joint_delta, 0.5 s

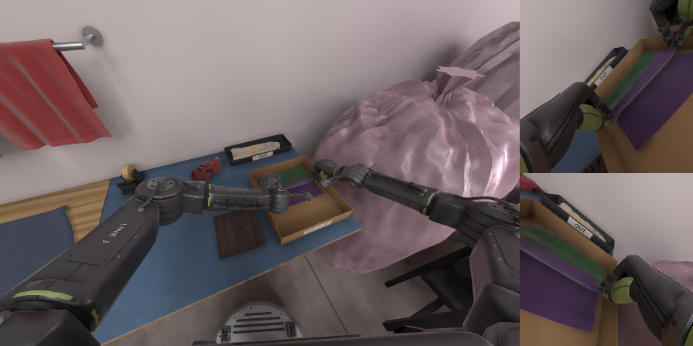R joints 62 52 -87 79 44 -17 38, 621 -282 847, 28 10 -95, 91 29 30, 0, tips 15 39 125, 17 54 126, 6 45 63, -10 43 56, -22 42 51. L joints 70 1 -104 79 16 -77 97, 547 -79 851, 28 5 -96, -96 2 -28, 0, tips 15 -39 125, 17 -52 126, 6 -45 63, -10 -43 56, -22 -42 51. Torso joints 454. Base. Head -3 46. Camera 104 -7 1424, 69 -3 -72, -5 -100 0

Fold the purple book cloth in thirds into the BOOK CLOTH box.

R386520601532361510571500t502522491i504478491m500500500r500500500l500500500 L464484474506442473538501t502479492i504521491m500500500r500500500l500500500 B500500500 E500500
